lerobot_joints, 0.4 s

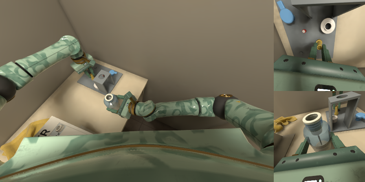R joints 43 24 -96 105 -15 -28 72, 324 118 63, 36 86 -37, 92 -39 0, 68. L joints 63 38 -70 75 101 -99 -69, 518 266 60, -4 -5 -100, -73 69 0, 16. Torso joints 389. Base. Camera 113 -3 587, 47 -2 -88, -4 -100 0
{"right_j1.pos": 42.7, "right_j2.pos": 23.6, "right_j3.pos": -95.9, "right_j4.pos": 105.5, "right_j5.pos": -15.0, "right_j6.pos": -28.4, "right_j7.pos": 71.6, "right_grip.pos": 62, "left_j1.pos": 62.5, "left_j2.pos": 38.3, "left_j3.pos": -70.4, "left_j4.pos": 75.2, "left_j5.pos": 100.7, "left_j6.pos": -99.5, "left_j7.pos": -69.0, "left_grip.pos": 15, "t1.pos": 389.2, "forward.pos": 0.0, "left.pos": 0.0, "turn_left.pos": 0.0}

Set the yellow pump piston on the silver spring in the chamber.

{"right_j1.pos": 42.6, "right_j2.pos": 23.6, "right_j3.pos": -95.9, "right_j4.pos": 105.4, "right_j5.pos": -15.0, "right_j6.pos": -28.3, "right_j7.pos": 71.6, "right_grip.pos": 57, "left_j1.pos": 65.5, "left_j2.pos": 41.3, "left_j3.pos": -71.4, "left_j4.pos": 83.9, "left_j5.pos": 103.8, "left_j6.pos": -104.1, "left_j7.pos": -60.5, "left_grip.pos": 11, "t1.pos": 389.1, "forward.pos": 0.0, "left.pos": 0.1, "turn_left.pos": 0.0}
